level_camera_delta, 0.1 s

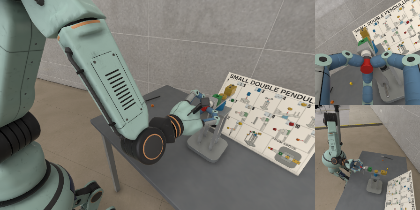R 165 254 378, 74 6 67, 29 86 -41, 13, tips 0 -16 132, 12 7 130, -13 7 131. Base. Camera 529, 2 56 83, 100 -4 0

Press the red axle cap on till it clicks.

R500500500500500500487t500512492i486492490m514491490 B500500500
